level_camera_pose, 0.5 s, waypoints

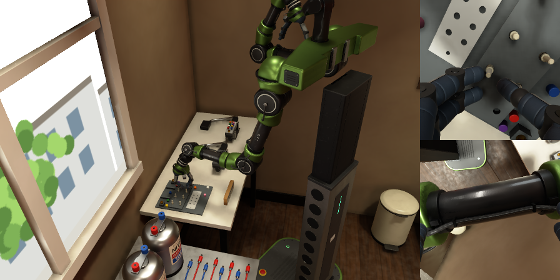R 372 635 1704, 0 100 0, -71 0 71, 126, tips 0 -75 146, 12 74 147, -12 74 147. L -207 1349 1488, 9 100 -4, -97 7 -22, 13, tips 0 16 146, 12 -14 146, -12 -14 146. Base. Camera 2261, -3 58 82, 100 5 0
R593659676500600500429500571126t500500500i500500500m500500500 L448837622509600496403507478013t500500500i500500500m500500500 B500500500

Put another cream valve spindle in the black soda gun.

L448842622508600496403507478013
